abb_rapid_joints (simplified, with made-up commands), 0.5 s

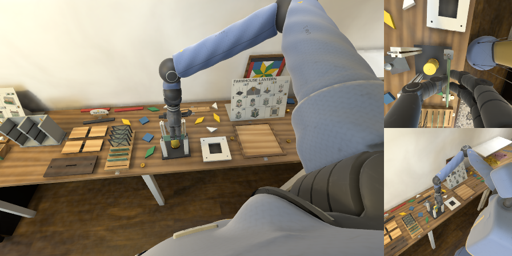R joints 100 38 -119 117 -64 0 3, 638 -166 215, -5 6 -100, -96 28 7, 0, tips 0 -10 176, 15 10 178, -15 11 178. Torso joints 886. Base. Camera 128 -38 897, 58 -26 -77, -40 -91 0
MoveAbsJ [99.7,37.6,-119.1,116.5,-63.6,0.2,2.6], v10, fine, tool0;
g_MoveTo 0.0;
Set_thumb [0.0,-9.9,175.7];
Set_index [15.2,10.5,177.9];
Set_middle [-15.2,11.0,177.8];
Set_torso [886.1];
Set_base [0.0,0.0,0.0];

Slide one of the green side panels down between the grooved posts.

MoveAbsJ [99.4,35.3,-119.6,115.2,-65.3,0.5,3.6], v20, fine, tool0;
Set_thumb [0.0,5.9,168.4];
Set_index [15.2,-4.0,171.8];
Set_middle [-15.2,-2.7,171.3];
